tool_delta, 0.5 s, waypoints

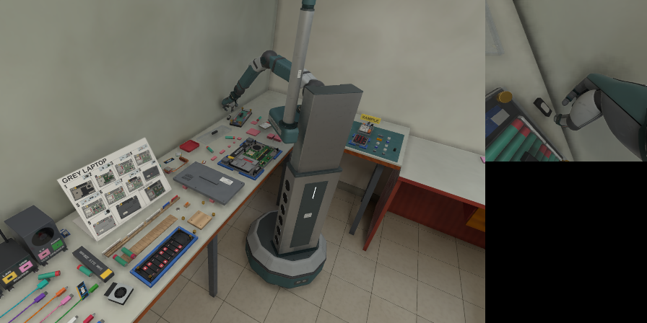R -53 867 1849, 21 90 39, -94 8 32, 12, tips 15 27 124, 16 66 125, 7 43 74. Base. Camera 1737, 3 58 81, 100 -5 0

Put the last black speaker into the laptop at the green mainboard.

R524504549498494496500t500502500i500499500m500500500 B500500500
